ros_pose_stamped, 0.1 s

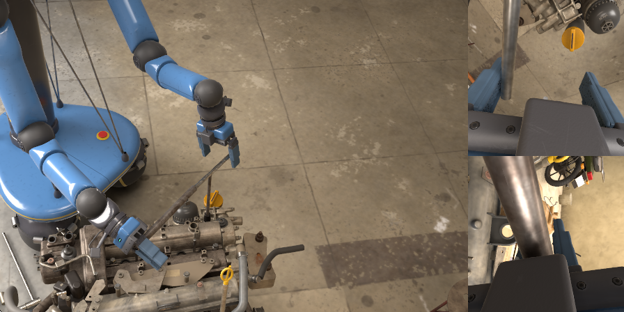R 766 -372 709, 95 2 -32, 32 -1 95, 20. L 685 10 701, 25 1 -97, -97 2 -25, 94. Camera 1310 -1048 2103, -32 58 -75, 83 56 8
right_pose: {position: {x: 0.7659, y: -0.3718, z: 0.7089}, orientation: {x: 0.574, y: 0.577, z: 0.418, w: 0.404}}
right_gripper: {position: 0.0200}
left_pose: {position: {x: 0.6847, y: 0.0101, z: 0.7010}, orientation: {x: -0.696, y: 0.708, z: -0.084, w: 0.091}}
left_gripper: {position: 0.0940}

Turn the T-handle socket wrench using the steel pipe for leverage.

right_pose: {position: {x: 0.8150, y: -0.3568, z: 0.7066}, orientation: {x: 0.536, y: 0.618, z: 0.442, w: 0.367}}
right_gripper: {position: 0.0000}
left_pose: {position: {x: 0.6674, y: 0.0072, z: 0.6996}, orientation: {x: -0.753, y: 0.646, z: -0.082, w: 0.095}}
